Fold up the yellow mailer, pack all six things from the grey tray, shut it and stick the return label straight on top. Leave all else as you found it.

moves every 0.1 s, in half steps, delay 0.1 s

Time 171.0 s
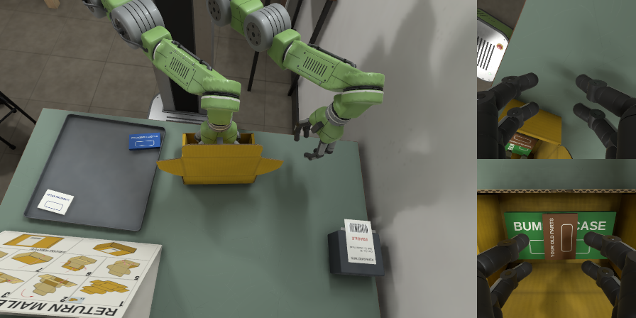C565 R502678339500600499600500510058t518463646i518537647m482537647r482463647e451624397 L570672342486599499545506411039t518528647i518472647m482472647r482528646e533625403

R373486516501452502500
R373494516502450503500
R382496515502448503500
R400498513502446503500
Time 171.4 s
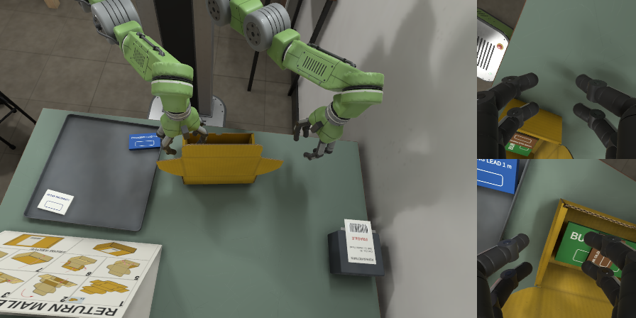C565 R477674341501600499591500542058t518463646i518537647m482537647r482463647e435630405 L569671342486599499545506411039t518528647i518472647m482472647r482528646e533625403

R420502514502444503500
R441504513502444503500
R456504513501446502500
R467504513501446502500
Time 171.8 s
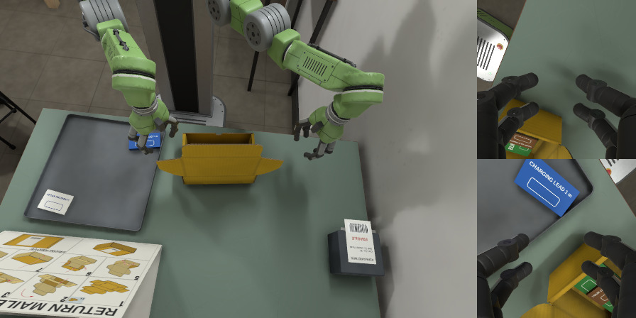C565 R460674344500600499567500575058t518463646i518537647m482537647r482463647e427634410 L570672342486599499545506411039t518528647i518472647m482472647r482528646e533625403

R475506512501448502500e488504511
R482506512501450502500
R486508512500452500500
R485512513500450500500
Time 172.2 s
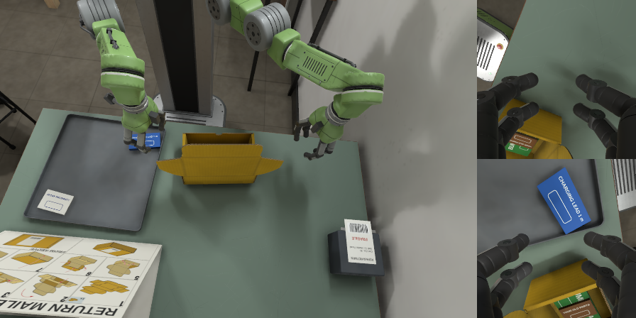C565 R455675346500600500533500594058t518463646i518537647m482537647r482463647e424636413 L570672342486599499545506411039t518528647i518472647m482472647r482528646e533625403

R480518516500448500500e490516514
R474530522500452500500e482516527
R469544529500460500500
R470548527500476500500
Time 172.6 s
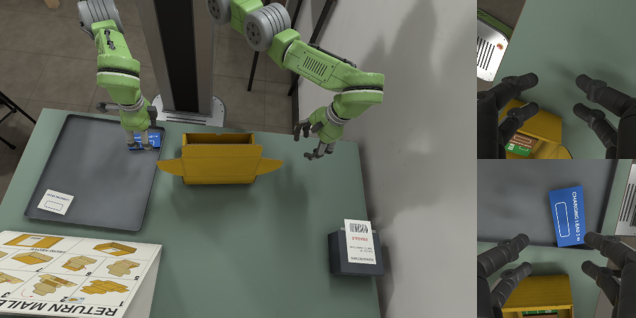C565 R451679349500600500497500600058t518463646i518537647m482537647r482463647e421639417 L570672342486599499545506411039t518528647i518472647m482472647r482528646e533625403

R474542522
R485526513
hold
hold
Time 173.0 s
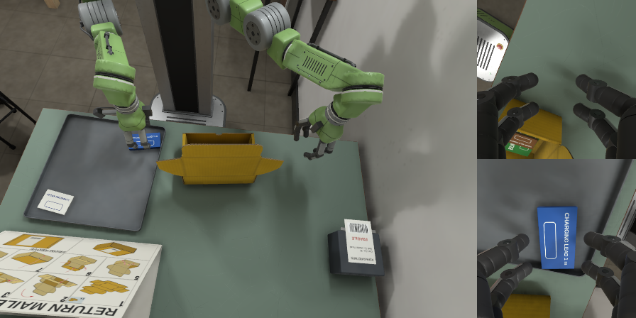C565 R446688353500600500486500599058t518463646i518537647m482537647r482463647e418646422 L570672342486599499545506411039t518528647i518472647m482472647r482528646e533625403

hold
R501518502500502500500
R502534503502504499500
R502536503
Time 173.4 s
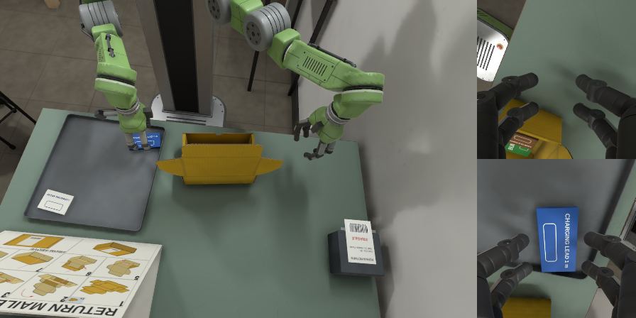C565 R446692353500600501488499599058t518463646i518537647m482537647r482463647e418648422 L570672342486599499545506411039t518528647i518472647m482472647r482528646e533625403

R501528502502502499500
R499524503
R498520501
R498512501
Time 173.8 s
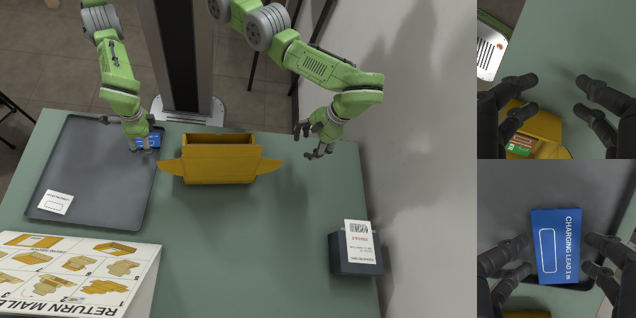C565 R447697353501600502489498599058t518463646i518537647m482537647r482463647e418650422 L570672342486599499545506411039t518528647i518472647m482472647r482528646e533625403

hold
hold
Rt500503500i500497500m500497500r500503500
Rt500505500i500495500m500495500r500505500
Rt500505500i500495500m500495500r500505500
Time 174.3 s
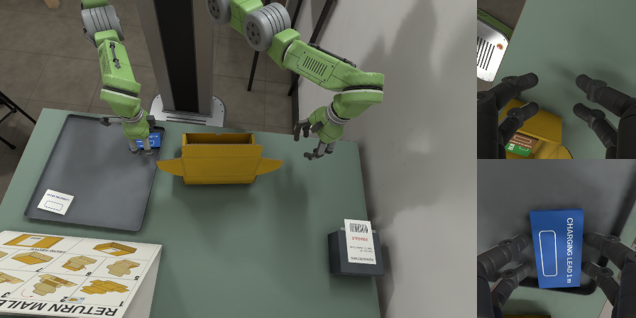C565 R447698353501600501489499599055t518465647i518536647m482536647r482464647e418651422 L570672342486599499545506411039t518528647i518472647m482472647r482528646e533625403

Rt500505500i500495500m500495500r500505500
Rt501500500i500499500m500499500r500505500
Rt500502499i500496499m500496499r500503499
Rt500508498i500488497m500488497r500511497
Rt500514497i500480495m500480495r500518495
Rt500515496i500479494m500479494r500521494
Rr500520495
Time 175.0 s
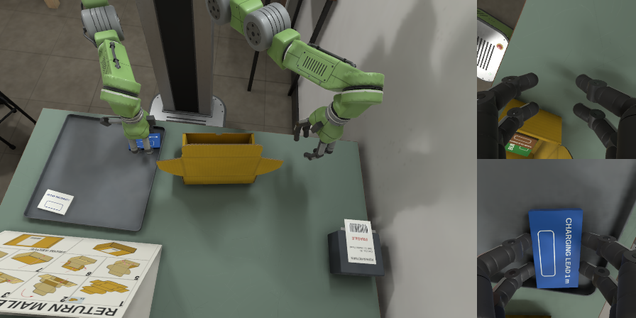C565 R447698353501600502489499599046t519469646i518531646m482531646r482469646e418651422 L570672342486599499545506411039t518528647i518472647m482472647r482528646e533625403

Ri500480495m500480495
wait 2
R498494504
R498488504
R498482501
R498476501
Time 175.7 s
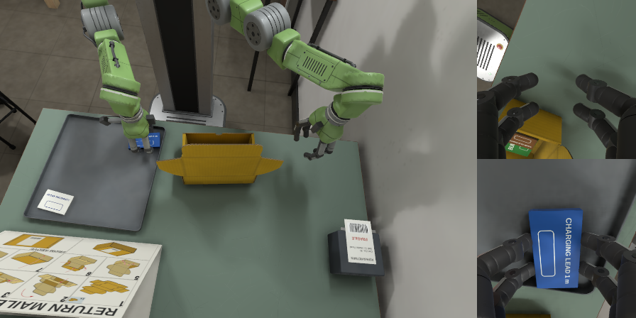C565 R447697353501600501489499599046t519469646i518531646m482531646r482469646e418650423 L570672342486599499545506411039t518528647i518472647m482472647r482528646e533625403

R498474501
R498474501
R499478503
R499484503
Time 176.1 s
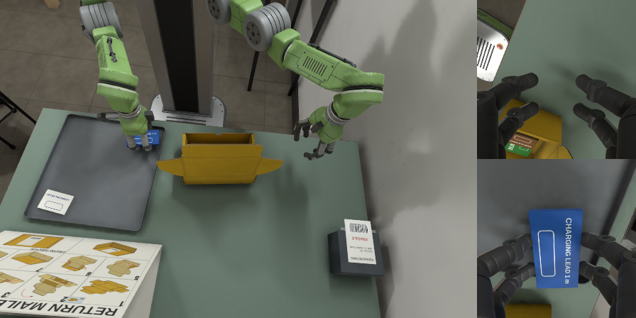C565 R447691353501600501489499599046t519469646i518531646m482531646r482469646e418647422 L570672342486599499545506411039t518528647i518472647m482472647r482528646e533625403

R498492501
R498496501
hold
hold
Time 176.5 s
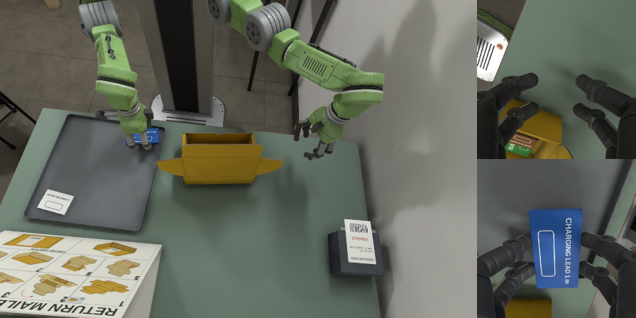C565 R447690353501600501489499599046t519469646i518531646m482531646r482469646e418646422 L570672342486599499545506411039t518528647i518472647m482472647r482528646e533625403

R510482493
R521462481
R531444471500502500500
R540438466500504500500
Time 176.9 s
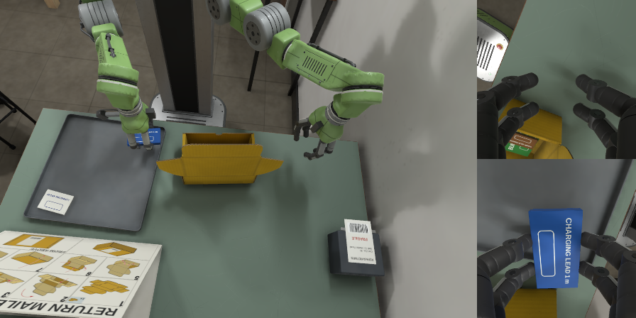C565 R450685350501600502489498599046t519469646i518531646m482531646r482469646e420644419 L570672342486599499545506411039t518528647i518472647m482472647r482528646e533625403

R540446466498506501500
R544462472497508499500
R560478481497506499500
R580490486497504499500
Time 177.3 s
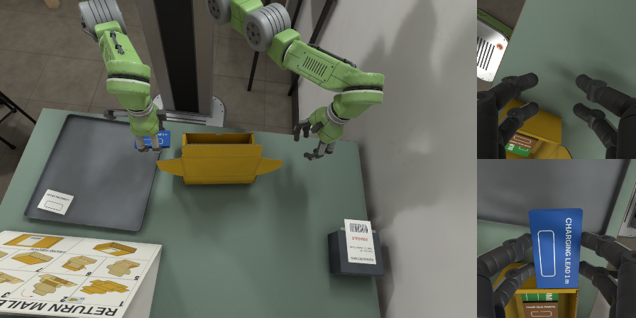C565 R460675343500600501494499600046t519469646i518531646m482531646r482469646e426635410 L570672342486599499545506411039t518528647i518472647m482472647r482528646e533625403

R601498489498504501500
R614500490
R620500488
R619502489
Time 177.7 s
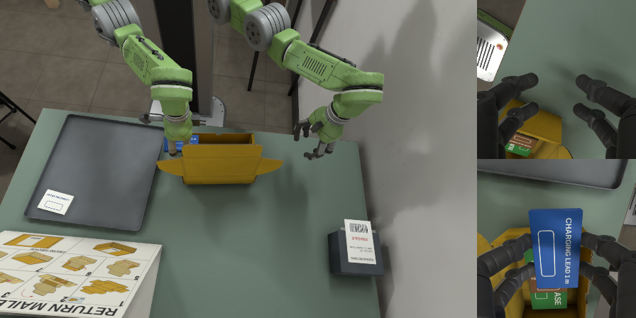C565 R482675341499600501495499600046t519469646i518531646m482531646r482469646e437630403 L570672342486599499545506411039t518528647i518472647m482472647r482528646e533625403

R608508492498502497500
R592516493
R558536492
R526554492
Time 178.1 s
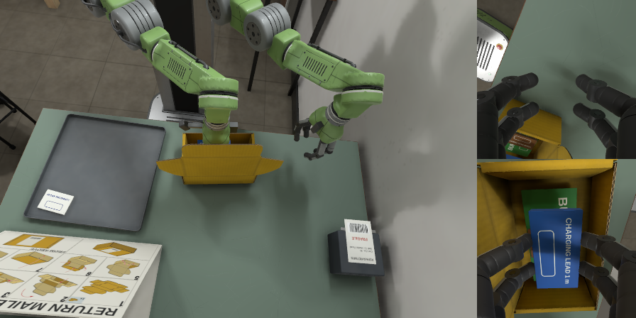C565 R504678339499600501496498600046t519469646i518531646m482531646r482469646e452624396 L570672342486599499545506411039t518528647i518472647m482472647r482528646e533625404

R507554495
R501540497
R497530499
R497524502
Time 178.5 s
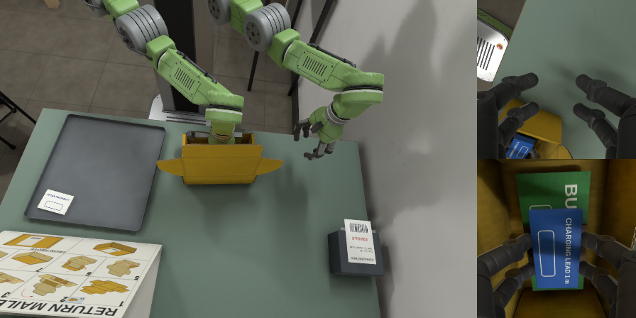C565 R506688337499600501496499600046t519469646i518531646m482531646r482469646e455627394 L570672342486599499545506411039t518528647i518472647m482472647r482528646e533625404

R497514502
hold
hold
hold
hold
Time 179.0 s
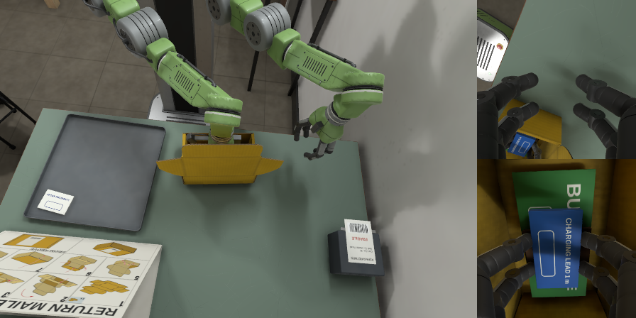C565 R506690337500600500496500600047t519469646i518532646m482532646r482468646e454629395 L570672342486599499545506411039t518528647i518472647m482472647r482528646e533625403

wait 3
Rt500507498i500490498m500490498r500510498
Rt500501500i500499500m500499500r500501500
Rt500499500i500501500m500501500r500499500
Rt500499500i500501500m500501500r500499500
Rt500498500i500502500m500501500r500498500
Rt500498500i500502500m500502500r500498500
Rt500498500i500502500m500502500r500498500
Ri500502500r500498500
R498490504i500502500r500498500
R496474505r500498500
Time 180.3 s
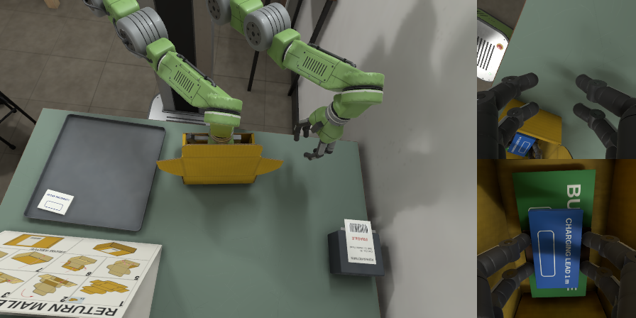C565 R506690337500600501496499600055t519465646i518536646m482535646r482465646e454629395 L570672342486599499545506411039t518528647i518472647m482472647r482528646e533625403

R495450506
R492430510t500499500m500501500
R492436510
R495466506
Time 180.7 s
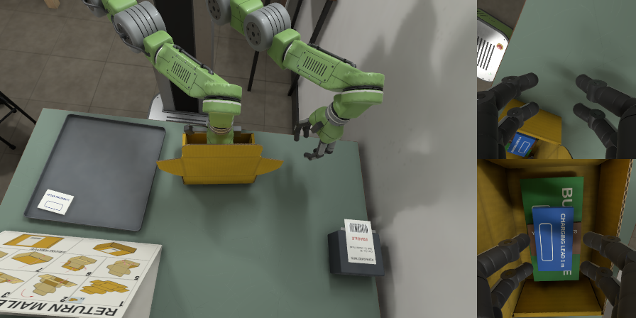C565 R505679338500600500496500600056t519464646i518536646m482535646r482464646e453626396 L570672342486599499545506411039t518528647i518472647m482472647r482528646e533625403

hold
R498498501
hold
R470492506500502500500t500502500i500497500m500497500r500502500
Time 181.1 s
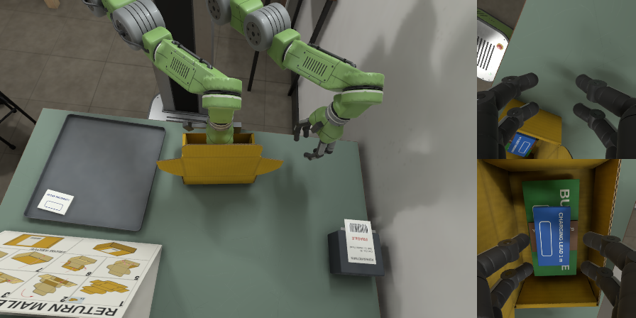C565 R505677338500600500496500600056t519464646i518536646m482536646r482464646e453624396 L570672342486599499545506411039t518528647i518472647m482472647r482528646e533625403

R423482511500506500500t500506499i500491499m500491499r500509499
R386478517500508500500t500502500i500497500m500497500r500503500
R369484517500510500500t500499501i500501501m500502501r500499501
R365490515501510502500t500498501i500503501m500504501
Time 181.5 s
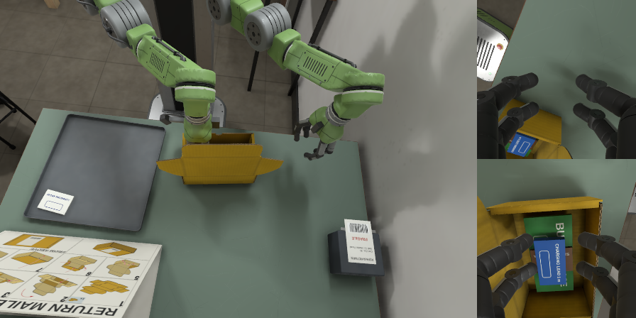C565 R488674340500600500501500600048t519467646i518531646m482531646r482469646e444627400 L570672342486599499545506411039t518528647i518472647m482472647r482528646e533625403

R366494509501510502500
R368496498501510502500
R369498485502510503500
R371500467502508503500
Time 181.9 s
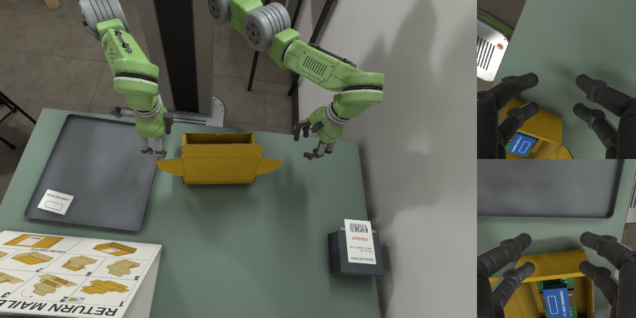C565 R456673340500600499509501600051t519466647i518534647m482534647r482466647e426631408 L570672342486599499545506411039t518528647i518472647m482472647r482528646e533625403

R376504449501508502500
R380506441501510502500
R382506437501510502500
R381504436498510501500
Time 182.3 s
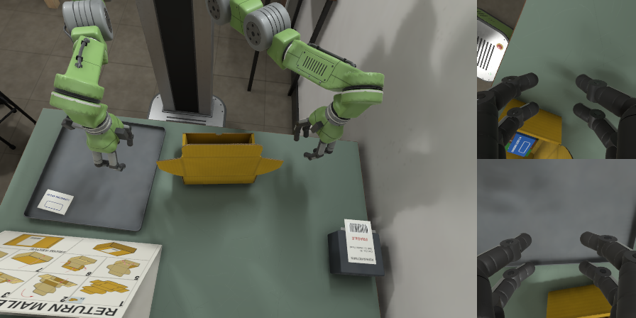C565 R431674327500600501516499599052t519466647i518534647m482534647r482466647e417631400 L570672342486599499545506411039t518528647i518472647m482472647r482528646e533625403

R381504436498510501500
R382506437498510501500
R382506437497510502500
R390518442497508502500
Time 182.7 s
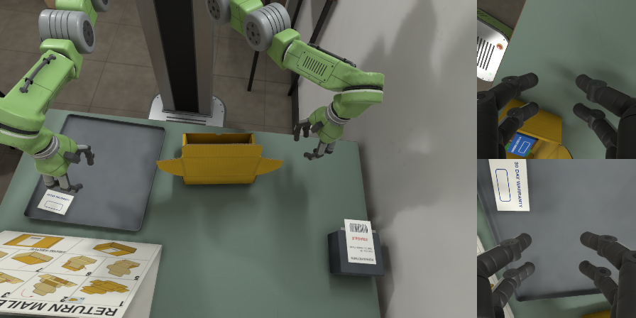C565 R407676313500600502523498597052t519466647i518534647m482534647r482466647e408629388 L570672342486599499545506411039t518528647i518472647m482472647r482528646e533625403

R404536447496506501500
R427550460496504501500
R451550475
R472536488e489520488 Le501498497
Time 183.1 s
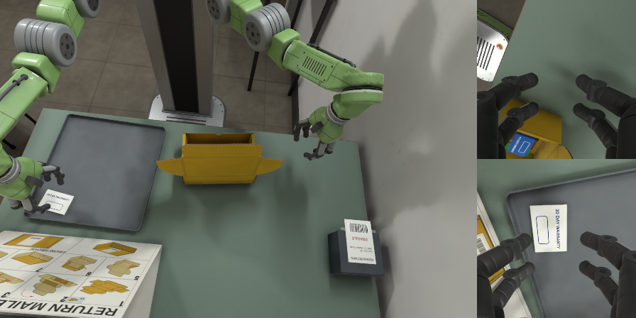C565 R392684304500600502526498597052t519466647i518534647m482534647r482466647e402629381 L570672342486599499545506411039t518528647i518472647m482472647r482528646e533625404

hold
hold
hold
R499500503
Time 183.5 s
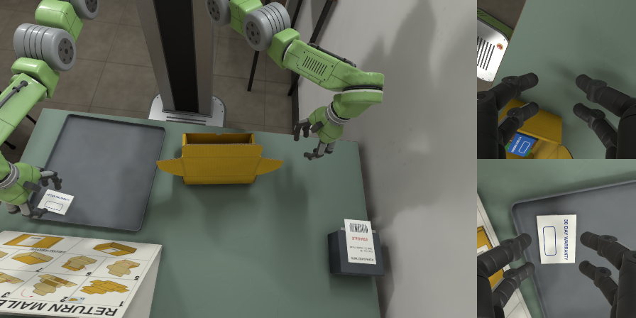C565 R390687303500600500526500597052t519466647i518534647m482534647r482466647e400632379 L570672342486599499545506411039t518528647i518472647m482472647r482528646e533625404

R501510502
R504530499501500497500
R507540500e498502494 Le502508496
R506536501
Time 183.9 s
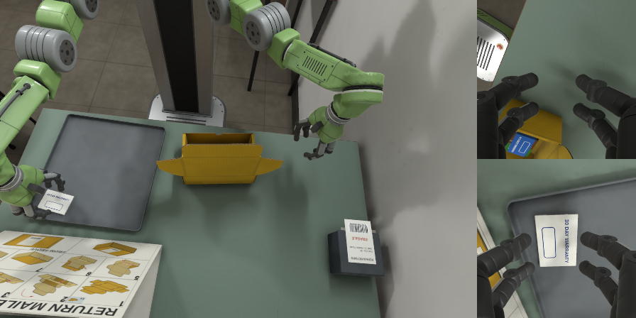C565 R391693303501600501526499597052t519466647i518534647m482534647r482466647e400632379 L570671342486599499545506411039t518528647i518472647m482472647r482528646e533625403

R504528502
R502524503
R499516503
hold
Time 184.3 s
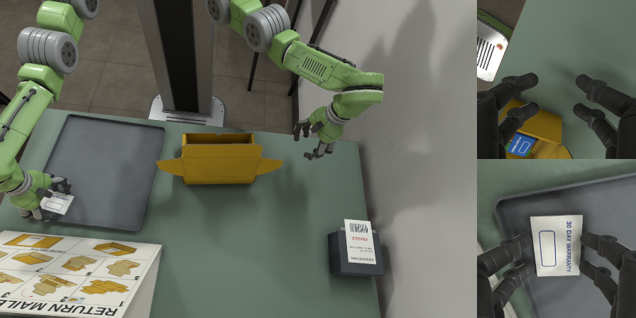C565 R391698303501600501526499597052t519466647i518534647m482534647r482466647e401634379 L570672342486599499545506411039t518528647i518472647m482472647r482528646e533626403

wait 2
Rt500503500i500497500m500497500r500503500
Rt500505500i500495500m500495500r500505500
Rt500505500m500495500
Rt500501500i500499500m500499500r500501500
Rt500506498i500492498m500491498r500508498
Rt500507498i500491498m500490498r500509498
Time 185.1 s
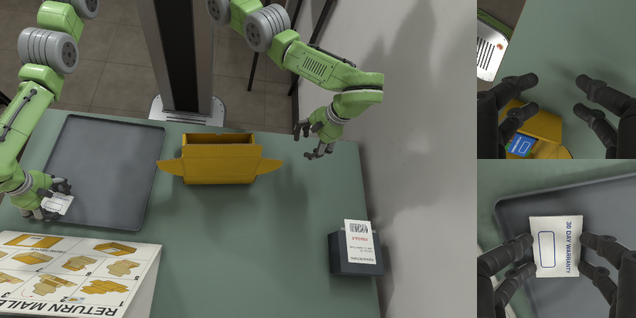C565 R391698303501600500526500597049t519468647i518533647m482533647r482468647e401634379 L570672342486599499545506411039t518528647i518472647m482472647r482528646e533626403

hold
Rt500505500i500492499m500491499r500508499
Rt500504499i500491498m500490498r500510498
Rt500505499i500489498m500489498r500511498
Rt500506498i500488497m500487497r500513497
Rt500507498i500487497m500486496r500514497
R499504503t500508498i500485496m500485496r500515496
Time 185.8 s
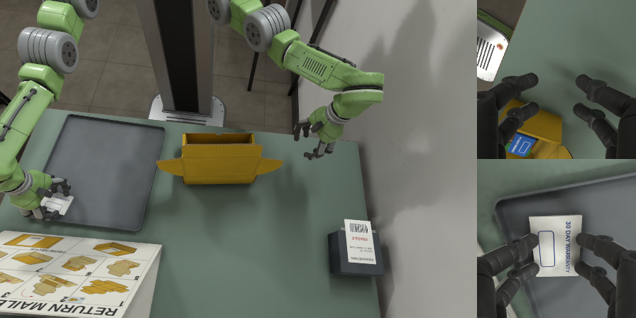C565 R391697303501600500526500597038t519474646i518529646m482528646r482471646e401634379 L570672342486599499545506411039t518528647i518472647m482472647r482528646e533626403

R499502503t500509498i500484496m500483496r500517496
R498500501t500510497i500482495m500482495r500518495
R498498501t500511497i500481495m500481494r500519494
R498496504
R498490504
R499484503
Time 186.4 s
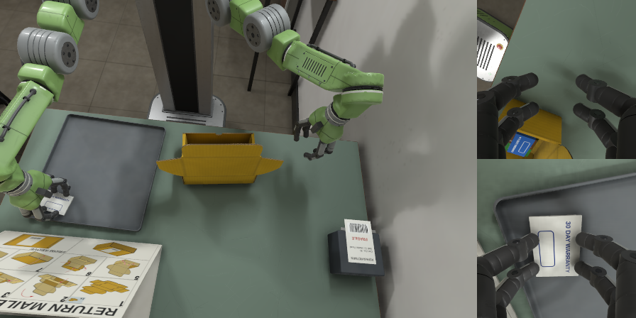C565 R391697303501600500526499597038t519474646i518528646m482528646r482471646e401634379 L570672342486599499545506411039t518528647i518472647m482472647r482528646e533626403

R499480503
R499476503
R499474503
R499480503
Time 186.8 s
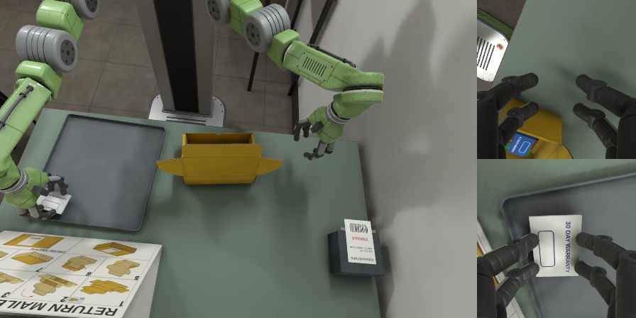C565 R391693302501600500526500597038t519474646i518528646m482528646r482471646e401633379 L570672342486599499545506411039t518528647i518472647m482472647r482528646e533626403

R499484503
hold
hold
hold
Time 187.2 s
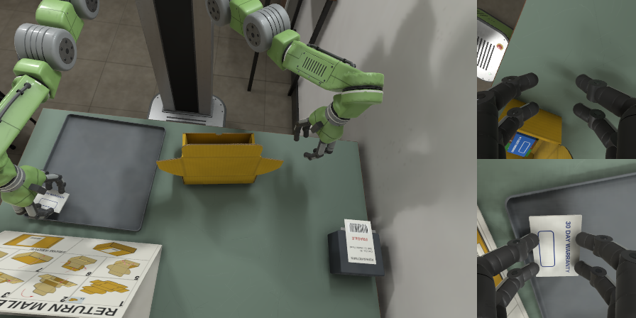C565 R391690303501600500526499597038t519474646i518528646m482528646r482471646e401631379 L570672342486599499545506411039t518528647i518472647m482472647r482528646e533626403

hold
R511480509500498500500
R527460518500496500500
R547442531500494500500e523504520 Le501498497
R565436543500492500500
